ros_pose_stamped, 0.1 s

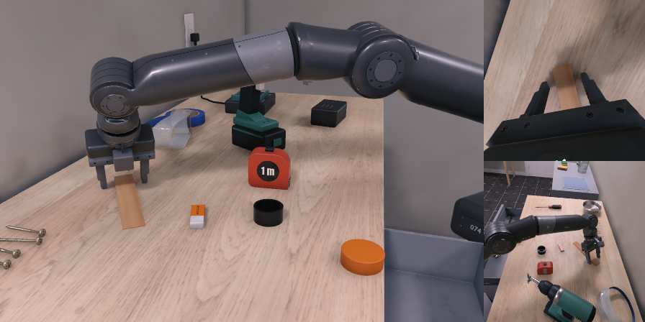R 794 -352 915, -6 -47 -88, -99 14 0, 64. Camera 928 396 1244, -43 -82 -38, -89 46 -1
pose: {position: {x: 0.7943, y: -0.3522, z: 0.9155}, orientation: {x: 0.634, y: -0.733, z: 0.163, w: 0.185}}
gripper: {position: 0.0638}

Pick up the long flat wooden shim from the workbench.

pose: {position: {x: 0.7943, y: -0.3522, z: 0.9151}, orientation: {x: 0.634, y: -0.733, z: 0.163, w: 0.185}}
gripper: {position: 0.0239}
